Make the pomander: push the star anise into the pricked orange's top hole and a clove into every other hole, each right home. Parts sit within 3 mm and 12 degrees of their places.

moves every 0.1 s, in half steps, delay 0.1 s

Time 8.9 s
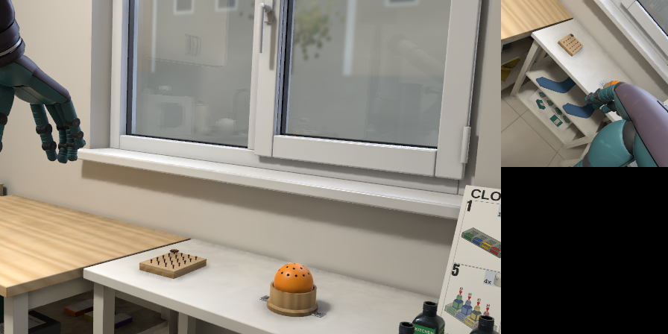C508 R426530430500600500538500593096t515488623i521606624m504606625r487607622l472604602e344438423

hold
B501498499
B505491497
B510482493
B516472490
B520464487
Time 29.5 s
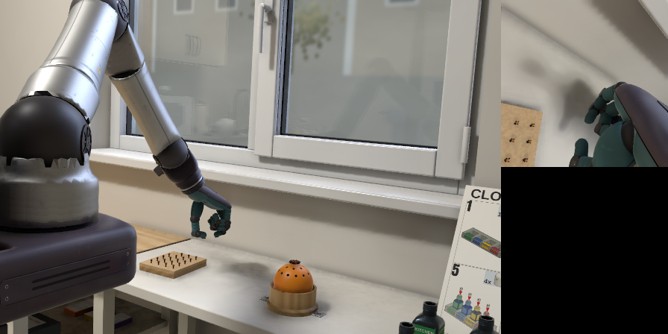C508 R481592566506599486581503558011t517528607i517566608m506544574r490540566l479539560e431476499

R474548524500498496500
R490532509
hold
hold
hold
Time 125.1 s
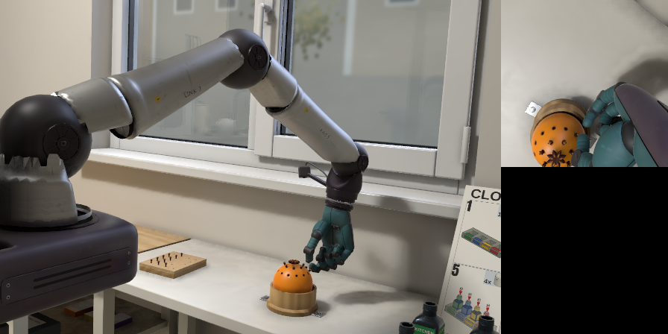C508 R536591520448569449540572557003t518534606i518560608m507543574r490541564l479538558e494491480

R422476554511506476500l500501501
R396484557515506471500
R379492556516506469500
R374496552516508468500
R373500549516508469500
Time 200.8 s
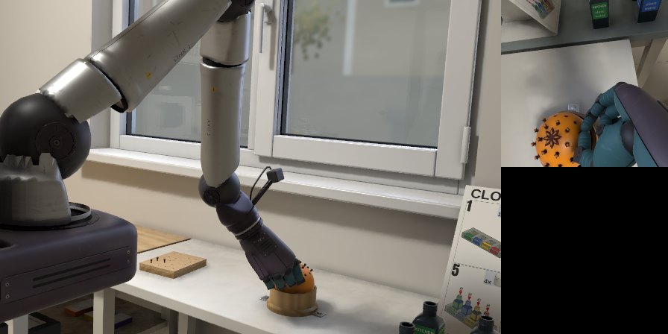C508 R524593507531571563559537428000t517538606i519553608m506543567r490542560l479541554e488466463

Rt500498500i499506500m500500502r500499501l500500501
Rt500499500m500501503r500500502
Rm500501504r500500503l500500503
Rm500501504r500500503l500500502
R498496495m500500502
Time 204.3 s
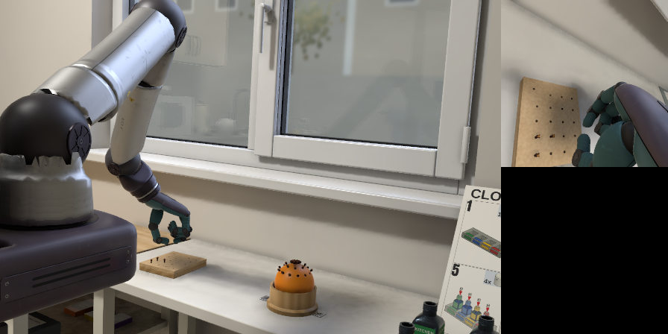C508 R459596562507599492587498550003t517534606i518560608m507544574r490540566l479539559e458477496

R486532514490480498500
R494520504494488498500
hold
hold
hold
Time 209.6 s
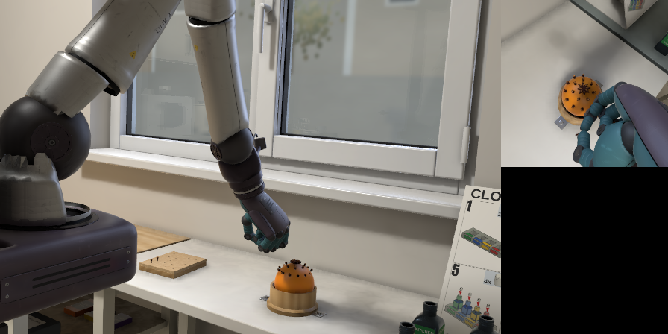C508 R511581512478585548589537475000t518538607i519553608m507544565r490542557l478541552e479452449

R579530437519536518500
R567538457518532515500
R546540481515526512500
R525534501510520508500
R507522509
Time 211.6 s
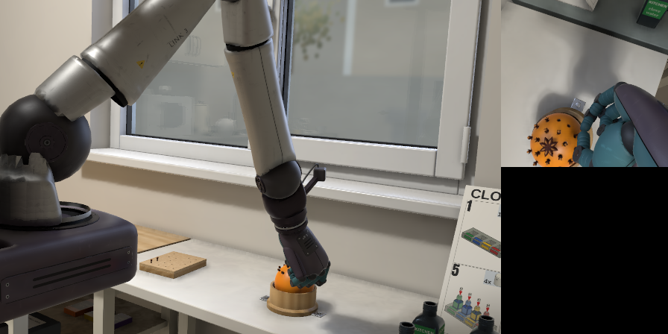C508 R529592505484573566572555457000t518538606i519553608m507544565r490542557l478541552e490461451

R498504506e505506504
R497504508e506506502
R498504506498502499500e505506504
R498504506
R498504506
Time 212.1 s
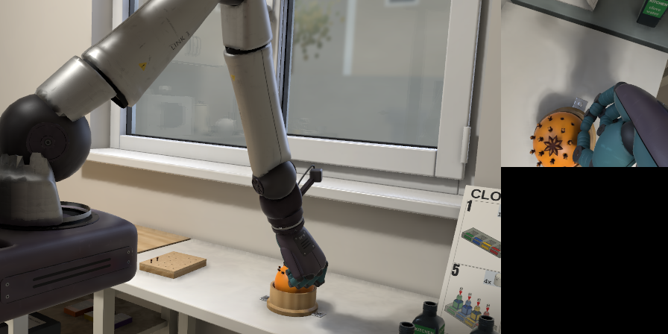C508 R529593506487575565572552454000t518538606i519553608m507544565r490542557l478541552e490462451

hold
R498498499
hold
hold
hold
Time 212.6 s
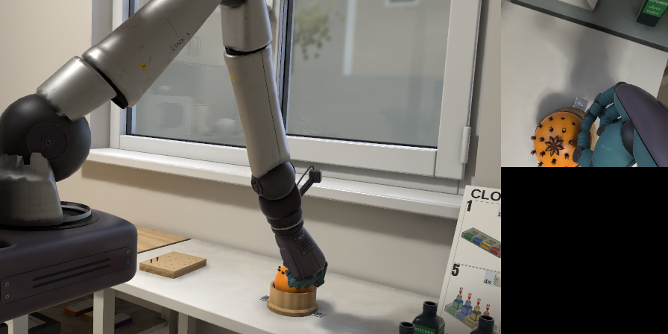C508 R529593506487575565572552454000t518537606i520553608m507544565r490542557l478541552e491462452

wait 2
R499498497t501504498
R500498496t501502499i500498499
R499494491t500499500i500501500
R499490487t500497500i500503500
R494478483496496499500t500495502i500505500
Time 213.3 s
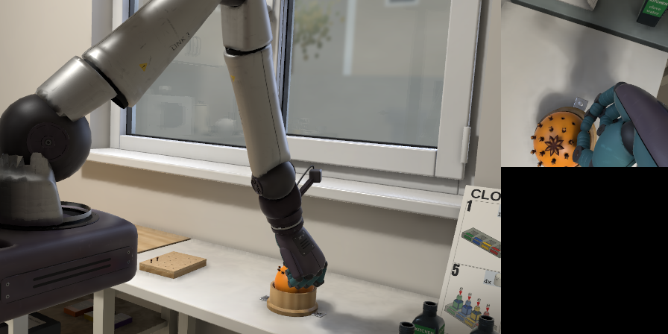C508 R529593506487575565572552454000t518537606i519553608m507544565r490542557l478541552e490462451

R485470484492494497500t500498500i499506500m500500503r500500502l500500502
R460464500487490495500m500499506r500498503
R432464522481486493500m500500506r501497504l501498505
R407472551476482491500m500500506r500498504l500499503
R393478569473480492500r500499503l500500503
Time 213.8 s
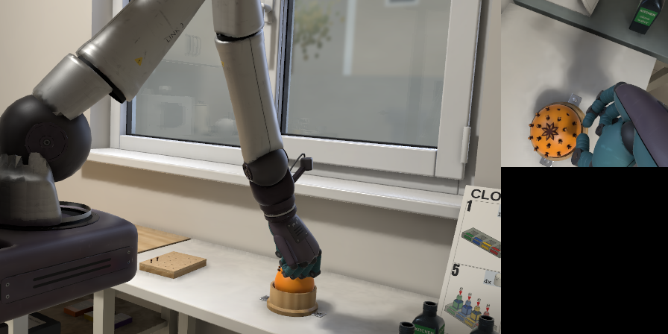C508 R523587505486580559575547454002t518535606i519559608m507543570r490540560l478541554e486457448

R389486581471480491500r500500502l500500502
R389490583471480491500r500500502
R390496585470480489500m499500501r500500502
R389500587472480490500l501500501
R391504588471478491500r500501502
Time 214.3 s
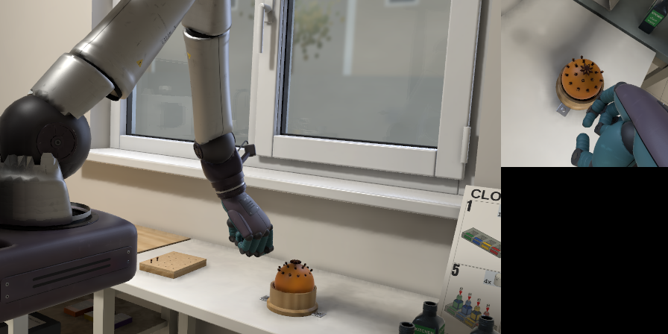C508 R500584520485591539585532458002t518535606i518559608m507544574r490540564l478540558e478457460

R391506588471478491500l500500501
R391508588471480491500
R391512588472480490500l500499501
R391516588471480491500
R393520586471478491500e439574601
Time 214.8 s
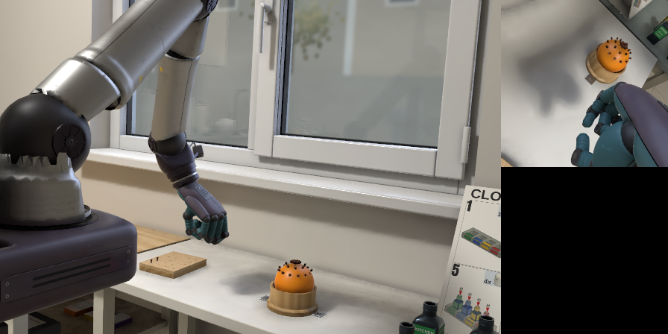C508 R477586539487598516592518466002t518535606i519560608m506544574r490540566l478539559e472466480

R395526587471480491500
R399534584472480490500
R409544573474482490500
R425550560477482492500
R449550539483486494500
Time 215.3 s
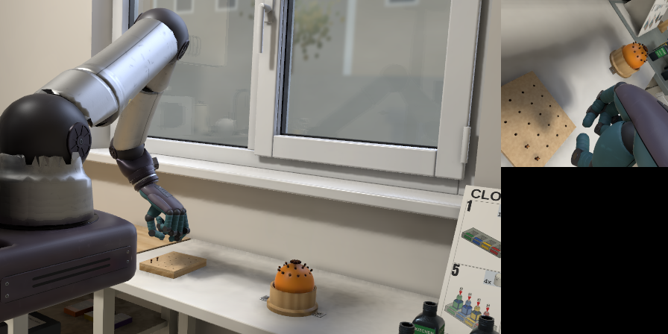C508 R455593556493599493597505478002t518535606i519560608m506544574r490540566l479539560e458484500

R472546524487490495500
R488530508
hold
hold
hold
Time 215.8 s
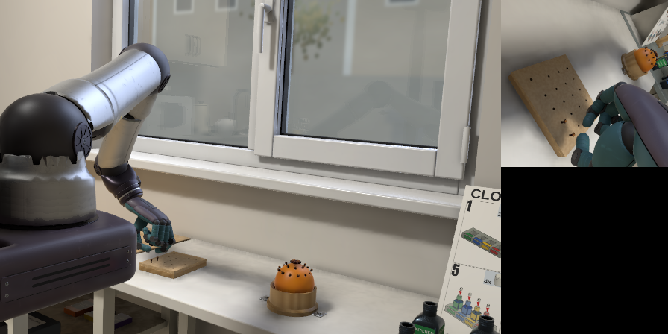C508 R448601562498598482599500484002t518535606i519560608m506544574r490540566l479539560e450496508

R501508498
R501518498
R501522498500498500500
R501518498
R501512498
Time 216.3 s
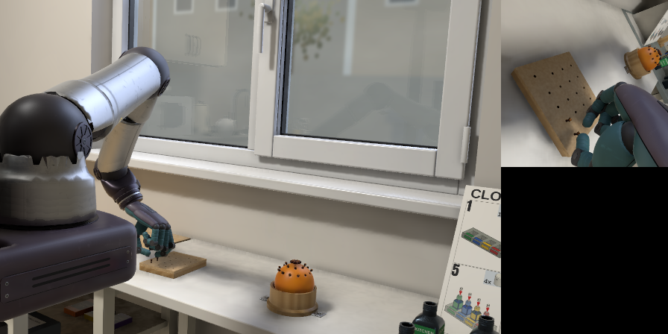C508 R448604562498598482599500485002t518535606i519560608m506544574r490540566l479539560e450498508

R501508496
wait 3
R501498498
hold
Rt499504500i500495500
hold
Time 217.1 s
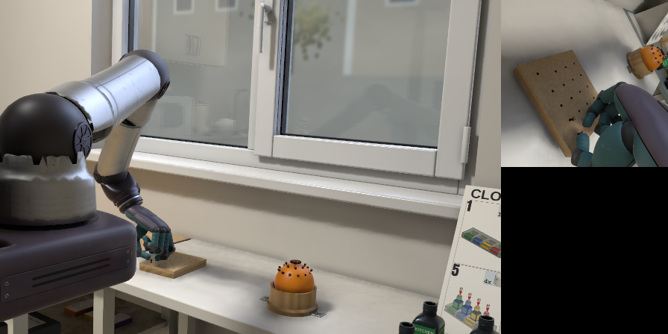C508 R448606562498598483599500485002t518535606i519560608m506544574r490540566l479539560e450499509

Ri500495500
Rt500502500i501495499
hold
Rt500498500i500499500
Rt500501498i500497498m500500499r500500499l500500499
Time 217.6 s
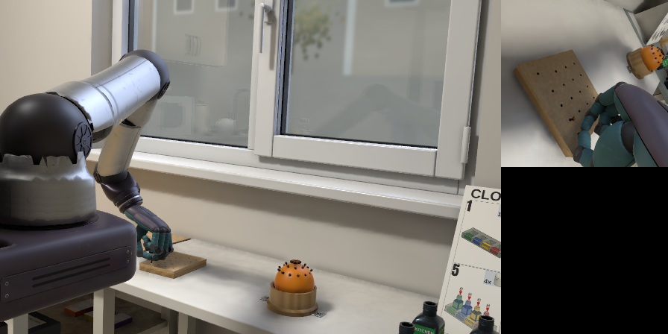C508 R448606562498598483599500485000t517538607i519553608m506543574r490540566l479539560e450499509

Rt501502498i501496498m500500497r500500497l501500497
Rt501503498i501495498
Ri501496498m500500497r500500497
Rm500500497r500500497l501500497
Rm500500497
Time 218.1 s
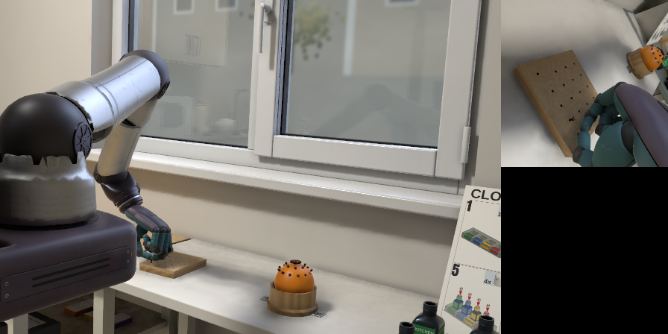C508 R448606562498598482599500485000t518537606i519552608m506543571r490540563l479539557e450499509

R499496497m500500497r500500497
R499490497m500500497r500500497l500501498
R501480498502500501500
R503468497504500501500m500501498r500501498
R512456490508498503500
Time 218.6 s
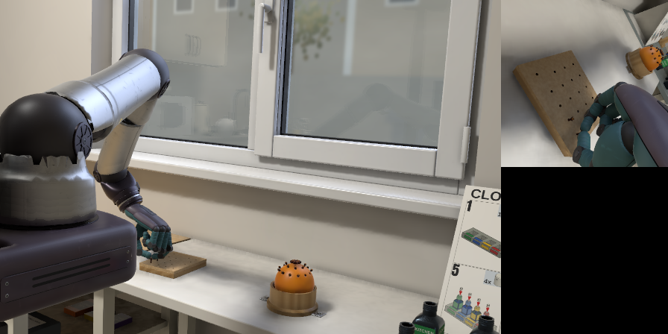C508 R448604562498598483599500485000t518537606i520552608m506544566r490540559l479540553e450498508

R523442479513496505500m500501498l500501499
R545428465519494507500
R569420447524492511500r499501499
R591422433526492512500e569378400
R603430423527490512500
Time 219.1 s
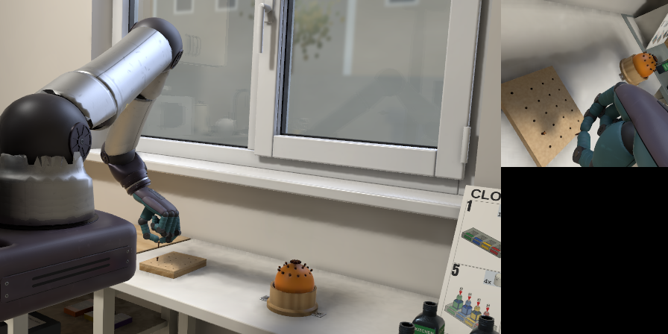C508 R455592558494600493599505488000t518537606i520552608m506545564r490541558l479541552e458483500

R607442418527490512500
R610452415529490513500
R613460414529490513500
R615466413529492513500
R617474413527492512500
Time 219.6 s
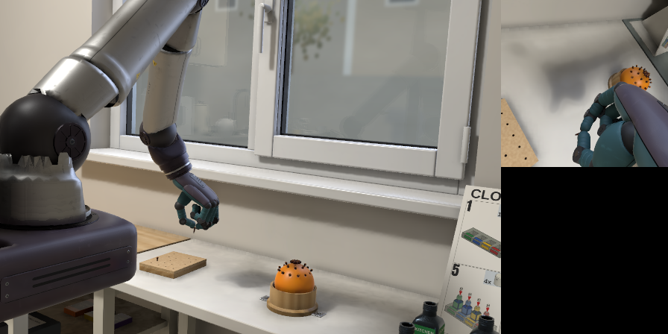C508 R477580542485598513599516498000t518537606i520552608m506545564r490542558l479541552e471461474

R617480413527492512500
R617488413530490511500
R618494411530490511500
R618500411530490511500
R617508413529490513500
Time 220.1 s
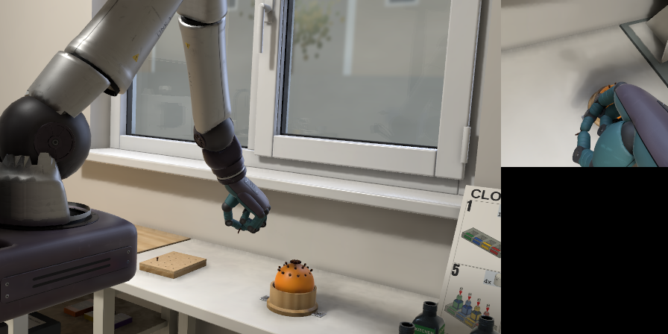C508 R502576525475591532597524509000t518537606i520552608m506545564r490542558l479541552e477452452

R617518415529490513500
R616528417529490513500
R611538426528492510500
R597550440526492510500
R568556461523494508500
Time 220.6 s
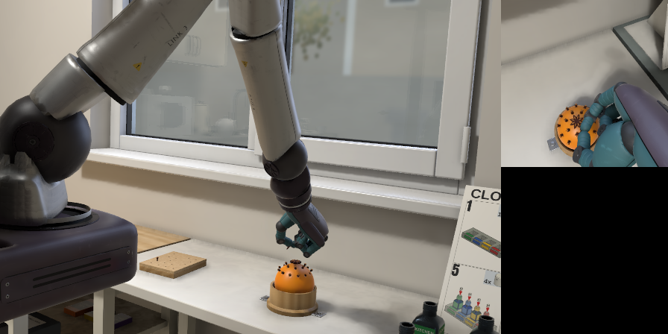C508 R527580508464580548593529522000t518538606i520552607m506545564r490542558l479541552e495461430

R536552488517496506500
R512538502511498504500
hold
hold
hold
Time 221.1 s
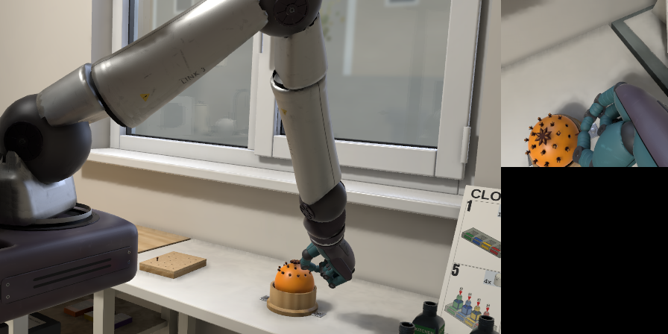C508 R535590504458572555591531528000t518537606i520552607m506545564r490542558l479541552e507477417

hold
hold
hold
R496500500
hold
hold
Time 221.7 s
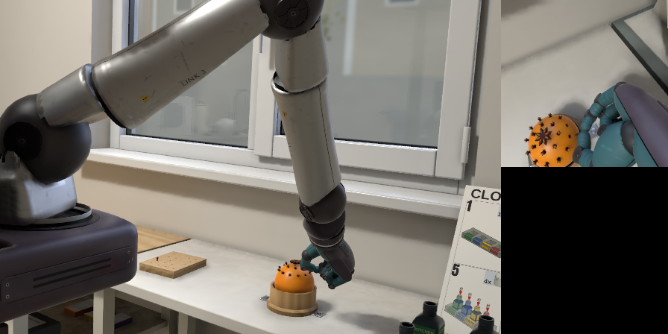C508 R535590505458572555591531528000t518537606i520552607m506545564r490542558l479541552e507477416

hold
hold
R495502502
R493506506
R493508508
R495506509
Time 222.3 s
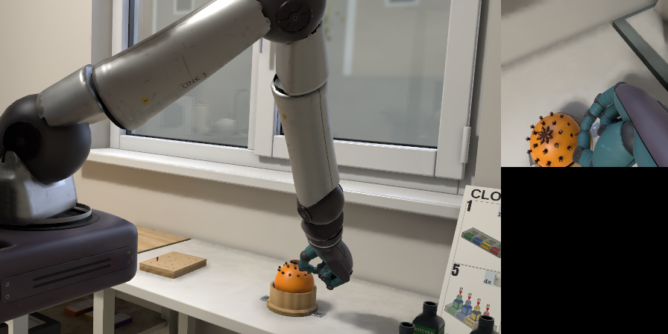C508 R534591505458572555591531528000t518537606i520552608m506545564r490542558l479541552e508478416

R493506508503500499500
R493506506
R492506504504502500500
R494504504504502500500
R494504504
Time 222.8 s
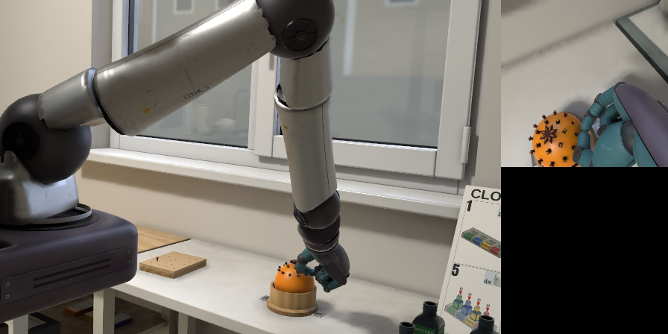C508 R533593507459571557591530528000t518537606i520552608m506545564r490542558l479541552e510485411

R496504505504502501500
R494504504
R494504504
R494502504
R495502502
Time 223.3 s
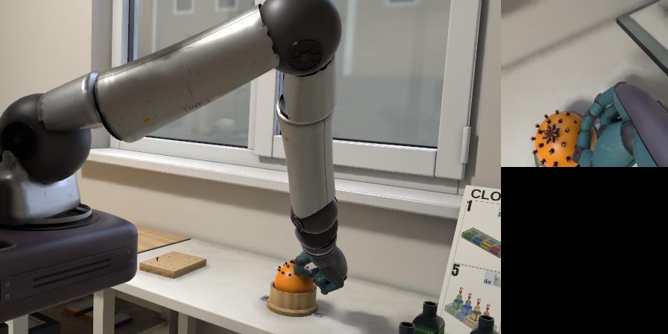C508 R533593508459570559591531528000t518537606i520552607m506545564r490542558l479541552e512488408

hold
R499498497
hold
hold
hold
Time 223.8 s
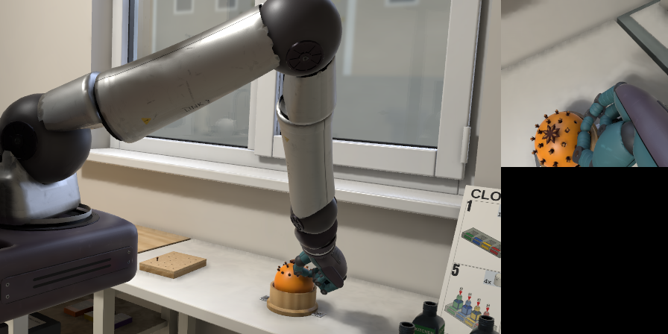C508 R533593508459570559591531528000t518537606i520552607m506545564r490542558l479541552e512488408

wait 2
Rt500502499i500498499
R499498497t500500499i500499500
R502494494t500498500i500502500
R503488491499500497500t500495501i500505500
R505476487497498497500t500496500i499507500m500500501r500500501l500500501
R498464489494496493500t500499500i499506500m500499505r500500503l500499504
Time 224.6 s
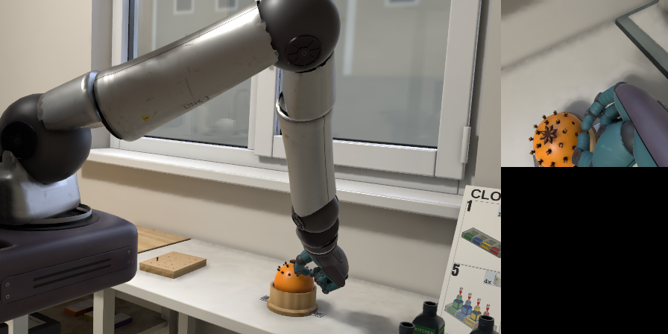C508 R533593507459570558591530528001t518534606i519555607m506545564r490542558l479541552e511487409

R480448503489492490500t500501500m500499507r500500504
R451438524486490486500m500499507r500499503l500499502
R423438548481488482500m500500502r500500502l500500502
R404444565478486479500m500500502r500500502
R392456578476484478500m500500502r500500502e454438590
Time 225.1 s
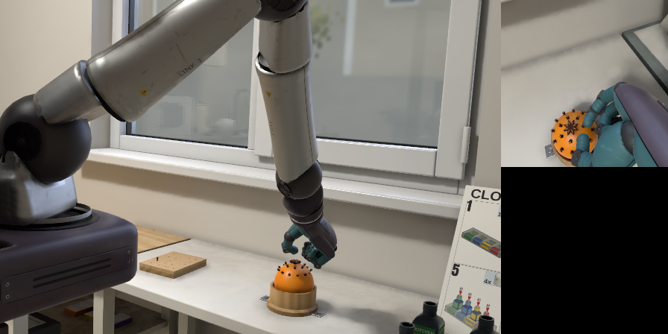C508 R526582510462579549592525531002t518534606i519560608m506543571r490541562l478540556e504472417

R390468583478484479500r500500502l501500502e455450599
R389480583478484479500m500500502r500500502e457462604
R389486583479486477500e455472611
R388492584477486476500e457484612
R388498584477486476500r500499501l500499501e461498611
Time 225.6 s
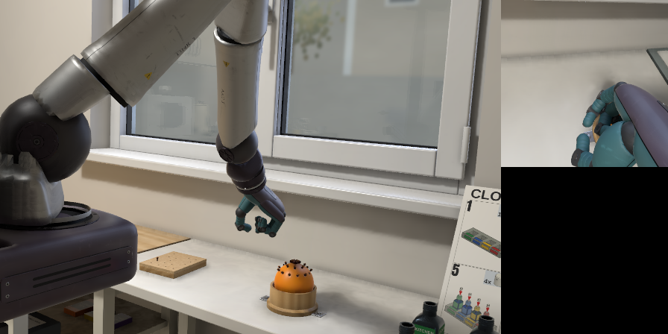C508 R501577529473592529591514538002t518534606i519560608m506543574r490541565l479540559e492460442

R390504585478484479500e464510615
R388510584478484479500e468522616
R390518583478484479500
R390524583476486478500
R393532582477486476500
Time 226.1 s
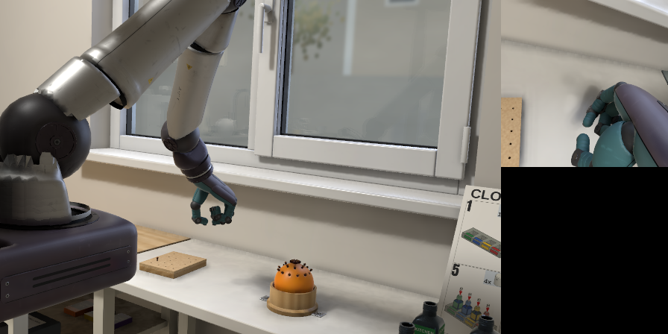C508 R480579545485598512589508546002t518534606i519560608m506543574r490540566l478539559e486463462

R394540580479486477500
R397550577479484477500
R403560573478486479500
R417566563480486480500
R435572549483488483500
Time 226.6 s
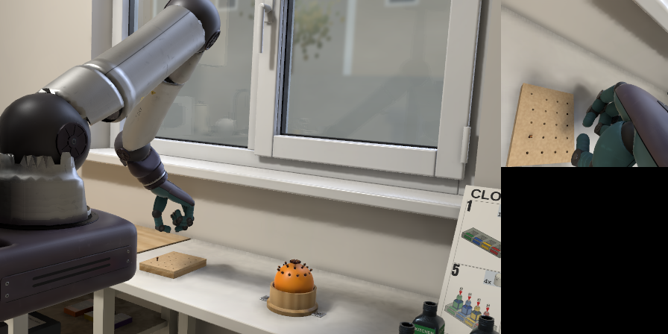C508 R459589562501600494584502554002t518534606i519560608m506543574r490540566l478539559e474477488

R457564531488490487500
R477552515491494490500
R490530505496496494500
R498514499
hold
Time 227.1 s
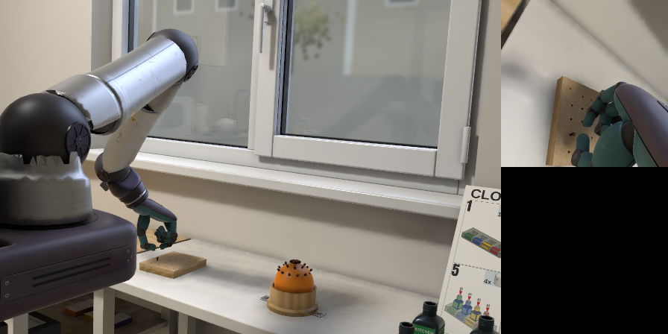C508 R451601567510599486581500559002t518534606i519560608m506543574r490540566l478539559e464490501

R501500498
R501498498500500500500
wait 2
R501506498
R501516498
R501522498
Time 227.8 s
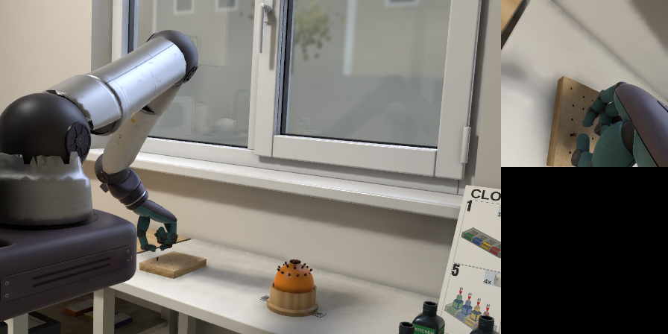C508 R452602567510598486581500559002t518534606i519560608m506543574r490540566l478539559e463491502

R501518498
R501512498
hold
R501504498
hold
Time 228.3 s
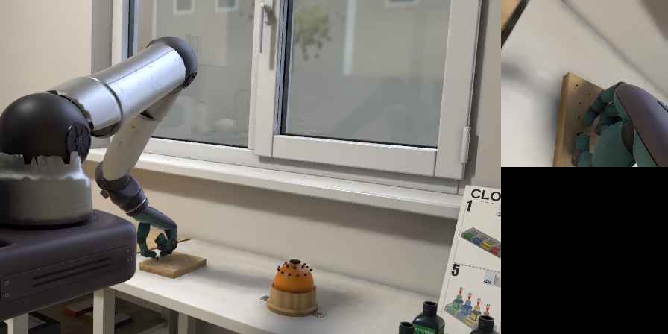C508 R452605567510599486581500559002t518534606i519560608m506543574r490540566l478539559e463493503

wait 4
R501496496
R502496494
hold
R501498496
hold
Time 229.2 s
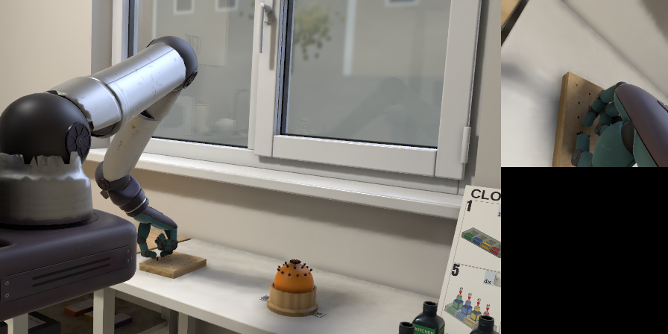C508 R452605567510599486581500559002t518534606i519560608m506543574r490540566l478539559e463493503

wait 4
Rt500504500i500495500
hold
Rt500504500
Ri501495500
Ri501495500
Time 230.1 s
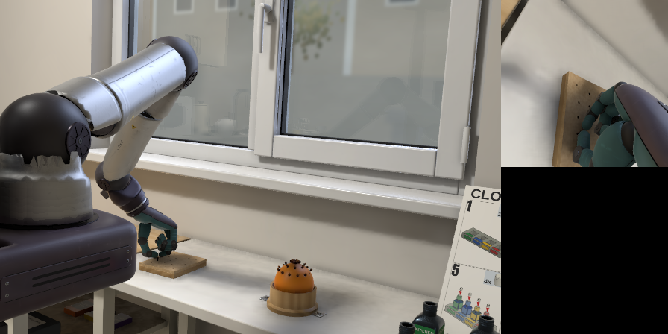C508 R452605567510599486581500559000t518538606i519555608m506543574r490540566l478539559e463493503

Rt500497500i500499500
Rt500501498i500498498m500500499r500500499l501500499
Rt500504498i500496498m500500497r500500497l501500497
hold
Rm500500497r500500497
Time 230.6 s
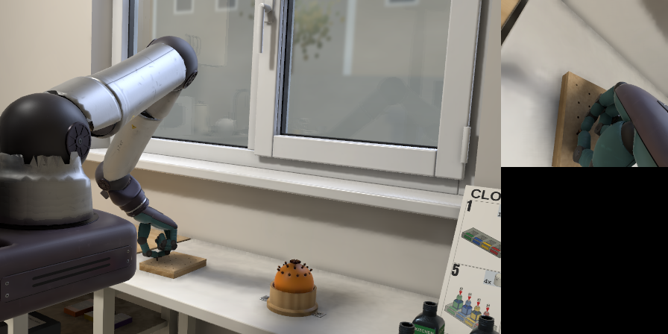C508 R452605567510599486581500559000t518538606i519552608m506543572r490540564l479539558e463493503

Rm500500497r500500497l501501497
R501500498m500500497
Ri501496498m500500497r500500497
Rm500500497r500501497l500501498
Rt500502499i500498499m500500499r500500499l500500499
